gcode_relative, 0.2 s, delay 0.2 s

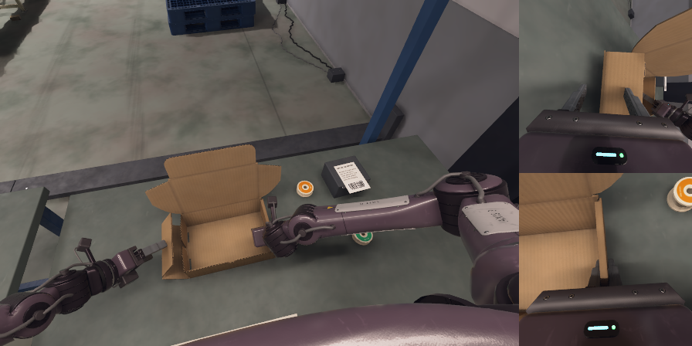R 440 -116 27, 50 0 -87, 0 -100 0, 9. L 430 211 76, 50 -61 -61, 1 -70 71, 70. Base. Head -13 53. Camera 122 -15 765, 59 -14 -80, -22 -97 0

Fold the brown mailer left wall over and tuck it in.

T1 G91 G1 X0.2 Y-0.3 Z-0.2 A0.0 B0.0 C0.0 S7.0
T2 G91 G1 X4.9 Y-36.1 Z5.6 A7.6 B0.1 C0.2 S61.9
